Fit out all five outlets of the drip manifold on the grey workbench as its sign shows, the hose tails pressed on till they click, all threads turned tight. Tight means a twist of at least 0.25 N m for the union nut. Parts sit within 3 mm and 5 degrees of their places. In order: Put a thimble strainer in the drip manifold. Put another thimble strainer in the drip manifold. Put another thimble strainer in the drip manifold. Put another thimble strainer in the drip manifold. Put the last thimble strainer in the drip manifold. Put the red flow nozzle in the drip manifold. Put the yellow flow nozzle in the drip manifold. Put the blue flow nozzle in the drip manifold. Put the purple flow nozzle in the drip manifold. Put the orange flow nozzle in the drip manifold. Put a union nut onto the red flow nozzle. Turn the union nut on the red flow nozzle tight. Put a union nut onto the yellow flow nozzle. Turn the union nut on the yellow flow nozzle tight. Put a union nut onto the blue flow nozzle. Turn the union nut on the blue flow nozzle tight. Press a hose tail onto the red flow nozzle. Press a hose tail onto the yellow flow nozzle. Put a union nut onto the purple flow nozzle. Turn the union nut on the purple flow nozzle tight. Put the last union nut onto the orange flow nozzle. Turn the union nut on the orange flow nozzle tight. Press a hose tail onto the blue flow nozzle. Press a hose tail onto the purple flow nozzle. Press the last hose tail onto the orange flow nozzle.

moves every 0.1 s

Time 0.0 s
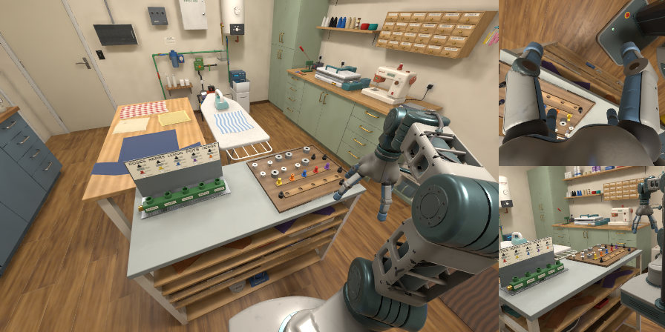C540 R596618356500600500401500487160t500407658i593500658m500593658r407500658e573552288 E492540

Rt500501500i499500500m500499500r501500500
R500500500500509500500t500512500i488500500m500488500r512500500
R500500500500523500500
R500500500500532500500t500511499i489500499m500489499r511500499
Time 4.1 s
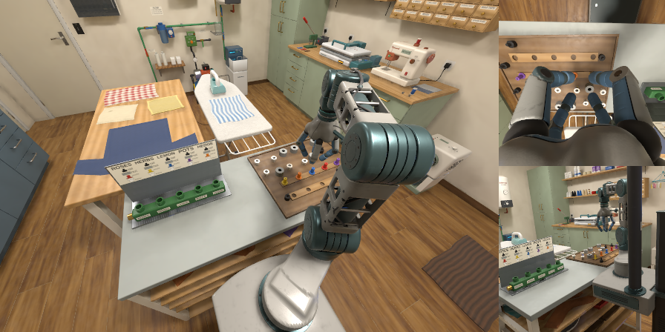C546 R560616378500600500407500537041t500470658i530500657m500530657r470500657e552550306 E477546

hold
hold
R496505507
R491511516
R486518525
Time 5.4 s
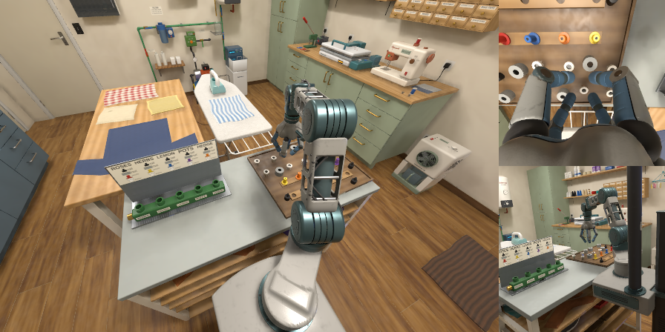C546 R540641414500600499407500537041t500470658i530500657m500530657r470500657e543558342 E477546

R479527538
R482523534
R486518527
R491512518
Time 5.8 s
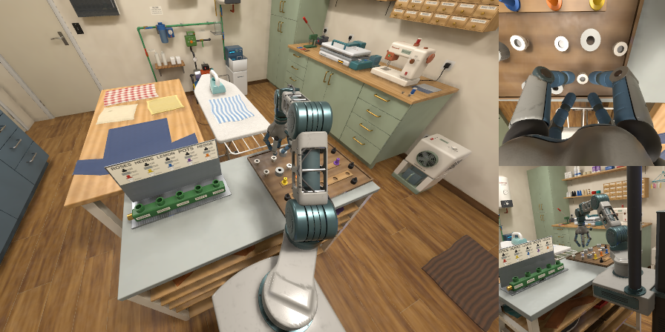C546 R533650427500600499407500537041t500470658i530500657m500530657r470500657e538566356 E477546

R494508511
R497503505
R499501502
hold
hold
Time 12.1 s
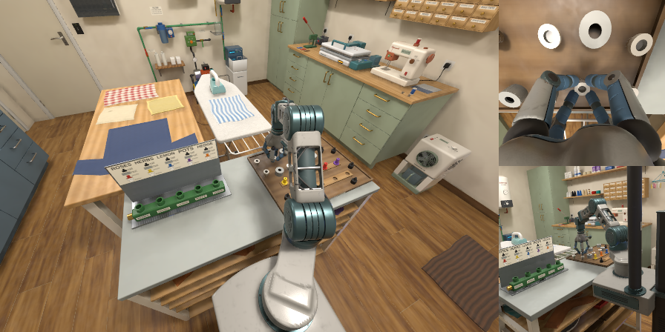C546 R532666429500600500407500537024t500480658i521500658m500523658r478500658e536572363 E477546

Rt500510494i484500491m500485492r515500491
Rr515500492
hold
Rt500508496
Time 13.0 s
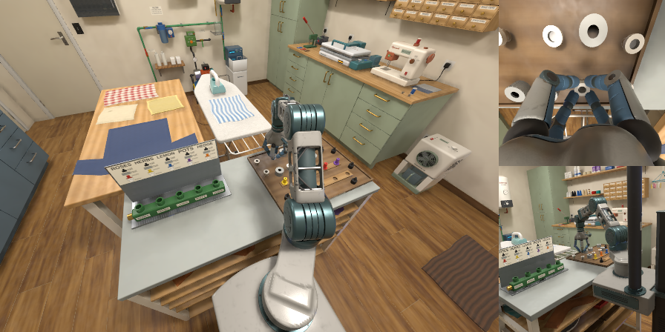C546 R532660428500600500407500537022t500481656i520500657m500522657r479500657e536570361 E477546

R489460489
R479465478
R469474468
R463483463
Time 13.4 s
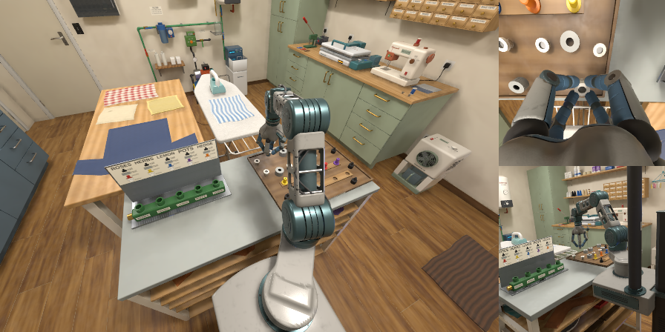C546 R522647418500600501407500537022t500481656i520500657m500522657r479500657e533562351 E477546

R461487461
R461490461
R460490461
R458491462e492491476
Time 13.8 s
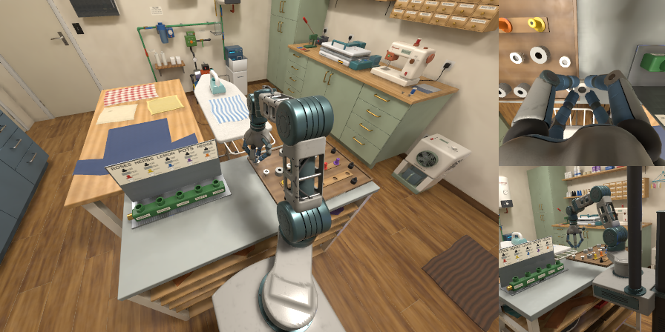C546 R506642402500600501407500537022t500481656i520500657m500522657r479500657e528555338 E477546

R457492464
R456494467
R453495470
R451497472
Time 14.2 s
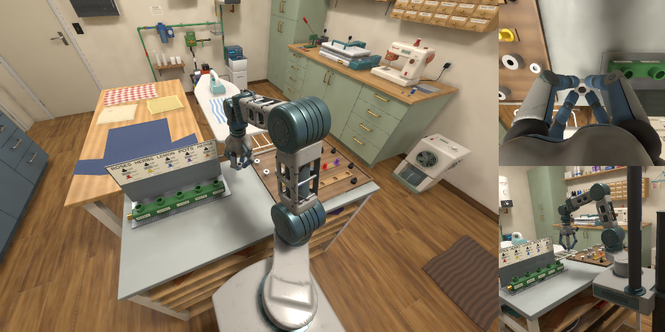C546 R487640389500600501407500537022t500481656i520500657m500522657r479500657e524552331 E477546

R450498474
R449499476
R448499478
R448500479
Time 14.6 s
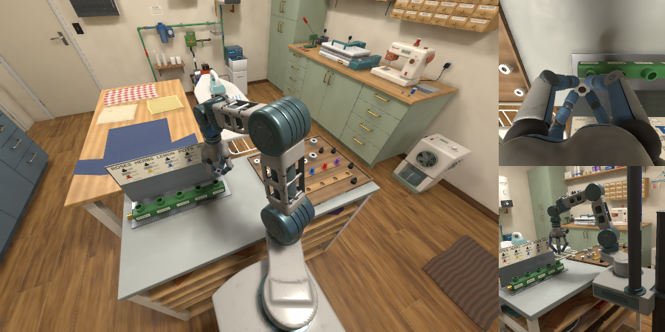C546 R465639379500600500407500537022t500481656i520500657m500522657r479500657e514552329 E477546

R448500479
R448500478
R449500478
R449500479
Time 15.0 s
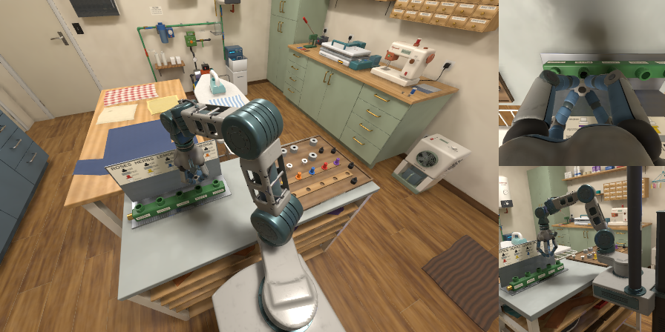C546 R446639371500600500407500537022t500481656i520500657m500522657r479500657e501554329 E477546

R449500479
R448500478
R448500478
R448500479
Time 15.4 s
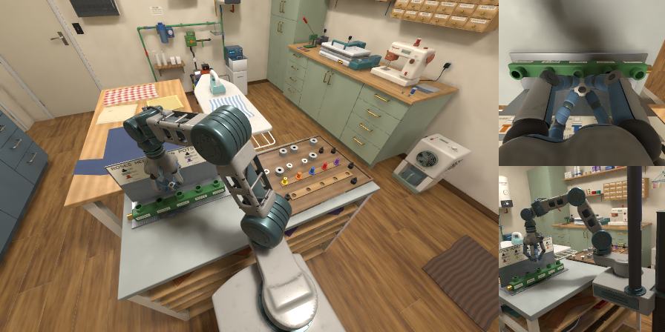C546 R422639361500600500407500537022t500481656i520500657m500522657r479500657e485557328 E477546

R448500479
R449500478
R450500478
R457501482
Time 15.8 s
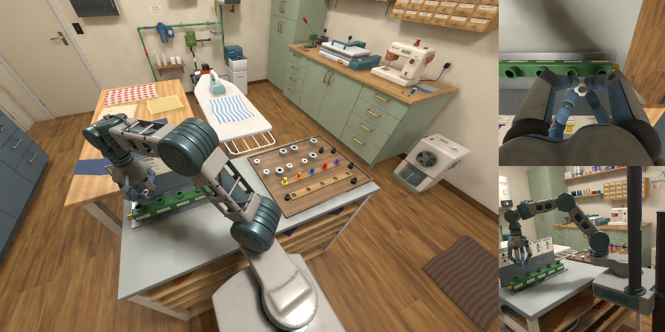C546 R401639352501600500407500537022t500481656i520500657m500522657r479500657e468563326 E477546

R465501485
R477500490
R486499494
R493500498
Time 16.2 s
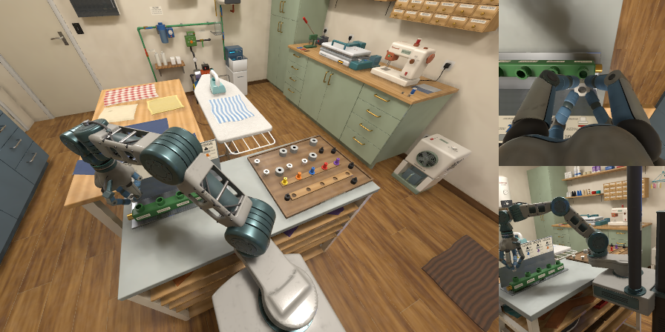C546 R391639349500600500407500537022t500481656i520500657m500522657r479500657e459567323 E477546

hold
R500500500
hold
hold
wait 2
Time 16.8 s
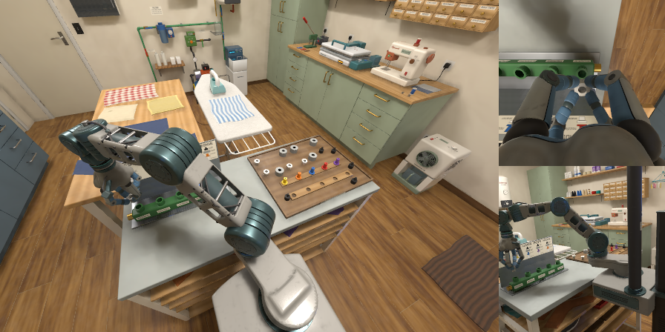C546 R391640349500600500407500537022t500481656i520500657m500522657r479500657e459567323 E477546

R500508499
R501517498e500504503
R501526498e500506504
R501528500
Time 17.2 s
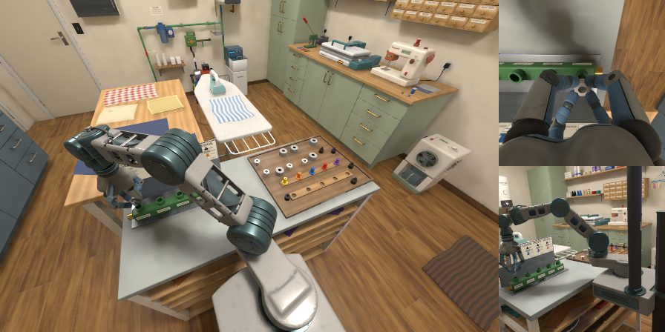C546 R391644348500600500407500537022t500481656i520500657m500522657r479500657e459569324 E477546

R500523500
R500515499
R500508499
R500505500
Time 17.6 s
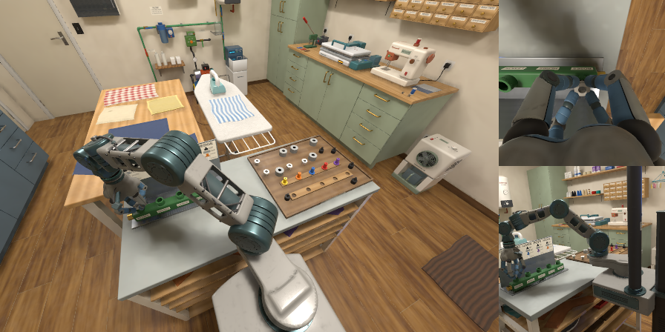C546 R391653348500600500407500537022t500481656i520500657m500522657r479500657e457570325 E477546

hold
Rt500508497m500485493r514499494
hold
hold
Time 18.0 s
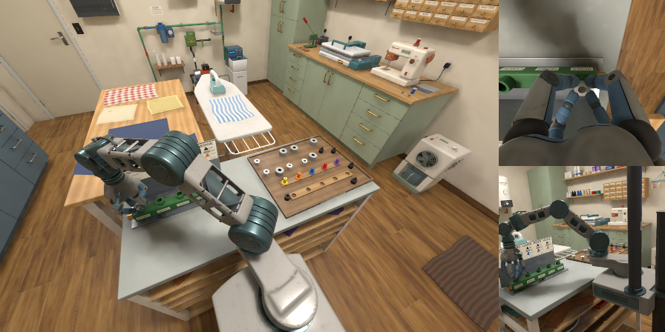C546 R391654348500600500407500537022t500481657i520500657m500522657r479500657e457570325 E477546

Rt500504498i493500497m500493497r507500497
Rt500500499i501500500m500501500r500500499
Rt500498500i502500500m500502500r498500500
R501499500t500499500i500500499m500501500r500500499
R503491501t500498500i502500500m500502500r498500500
R507483503t500496500i504500500m500504500r496500500
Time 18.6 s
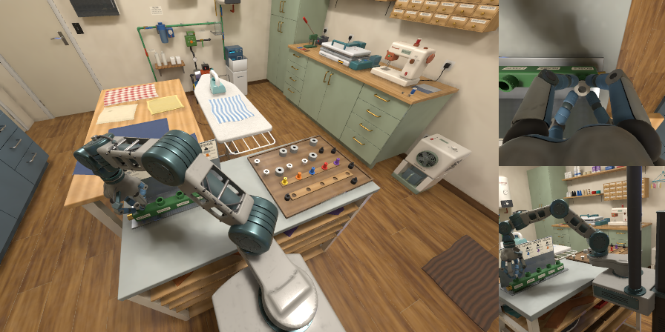C546 R392651348500600500407500537027t500478657i522500657m500525657r477500657e458570325 E477546

R521483509t500492500i508500500m500507500r492500500
R536490516m500505500r494500500
R547495521
R550499521
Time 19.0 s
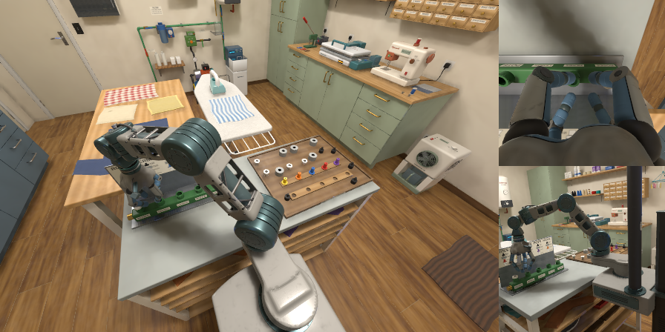C546 R407648355500600501407499537040t500471657i529500657m500530657r470500657e469563327 E477546

R551501521
R552501521t500499501
R552500521
R551500522
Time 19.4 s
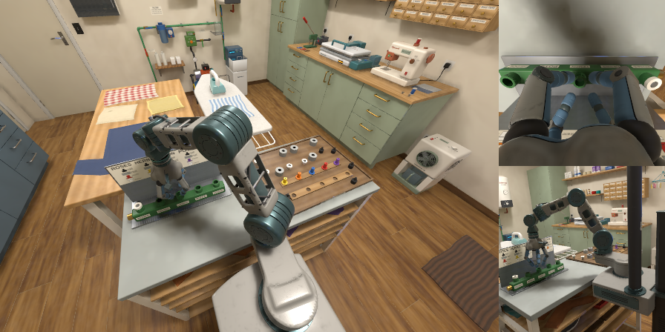C546 R429648363499600500407499537041t500470658i530500657m500530657r470500657e486558329 E477546

R551501522
R551501522
R551501521
R551501521
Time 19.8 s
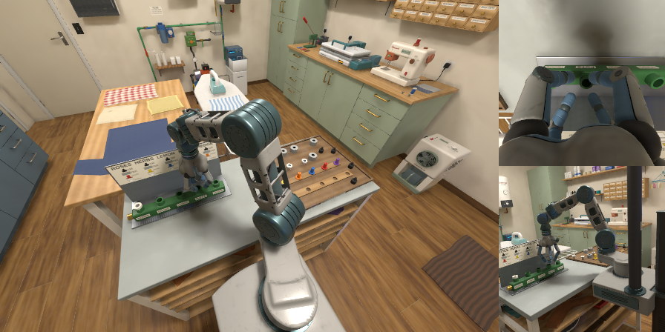C546 R450649372499600500407499537041t500470658i530500657m500530657r470500657e500555331 E477546

R551501521
R551501522
R551501522
R551501522
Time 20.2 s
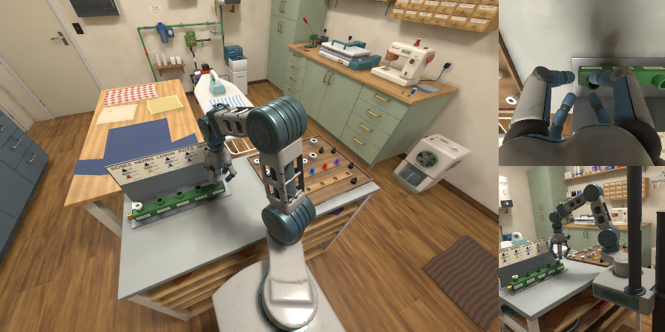C546 R472649381499600500407499537041t500470658i530500657m500530657r470500657e513553331 E477546

R551501521e528500504
R551501521
R552501522
R551501522
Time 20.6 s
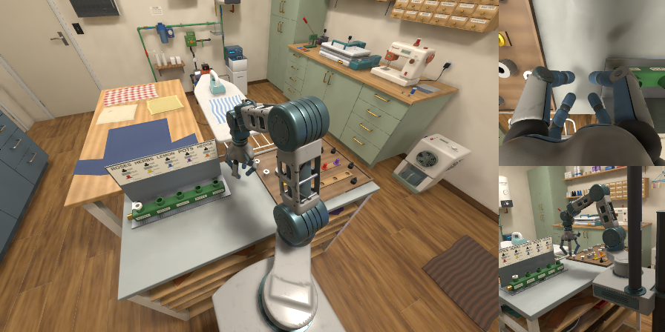C546 R493650390500600500407500537041t500470658i530500657m500530657r470500657e524553333 E477546

R551501521
R551501521
R551501521
R551502522
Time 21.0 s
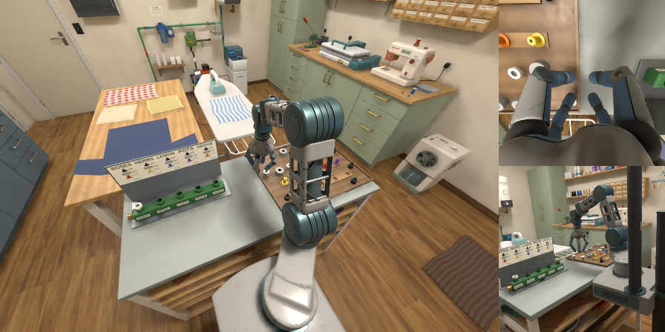C546 R515650399500600500407500537041t500470658i530500657m500530657r470500657e532554336 E477546

R551501522
R551501522
R551501521
R551502521
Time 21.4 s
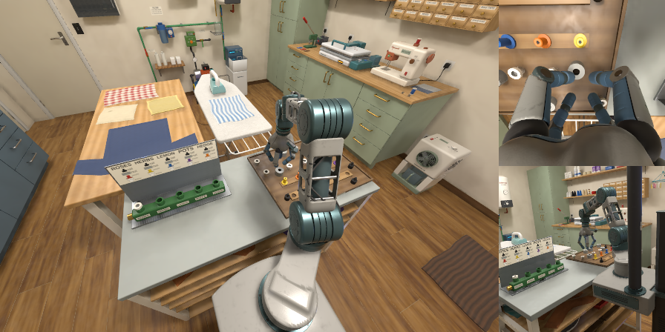C546 R536651408500600500407500537041t500470658i530500657m500530657r470500657e540557341 E477546

R551502521
R551501522
R551501522
R550501521
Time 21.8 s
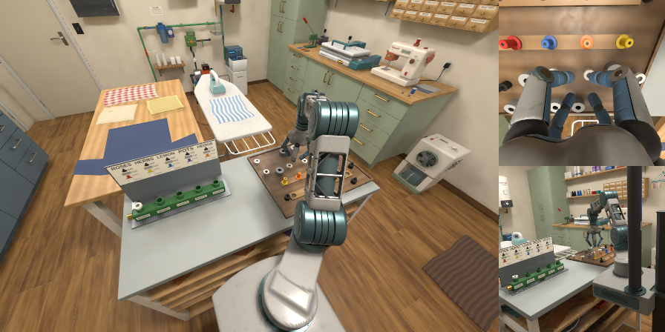C546 R555651416500600500407500537041t500470658i530500657m500530657r470500657e549562348 E477546

R543501518
R534501514
R523501510
R514501506
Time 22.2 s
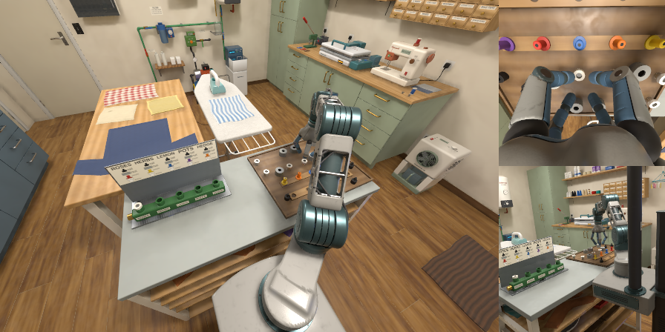C546 R571652422500600500407500537041t500470658i530500657m500530657r470500657e556568354 E477546

R506500503
hold
hold
hold
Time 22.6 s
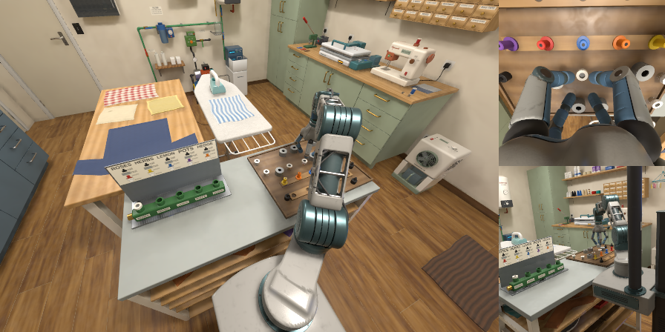C546 R572652423500600500407500537041t500470658i530500657m500530657r470500657e557568354 E477546

R500500500
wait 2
R500511500
R499522500
R499530500
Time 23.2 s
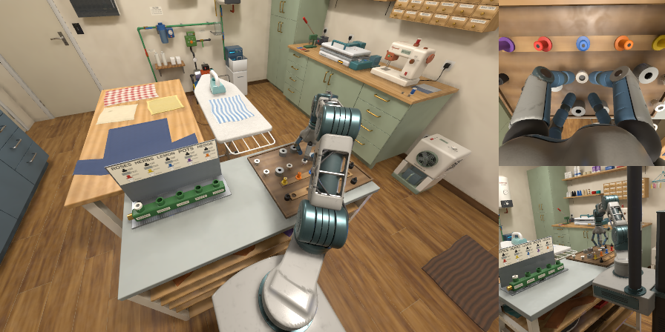C546 R572654423500600500407500537041t500470658i530500657m500530657r470500657e557569356 E477546

R500530500t500501499i501500500r499500500
R500523500t500504499i496500499m500496499r504500499
R500513500t500502500i498500501m500498501r502500501
R499505500t500503499i495500499m500495499r504500499
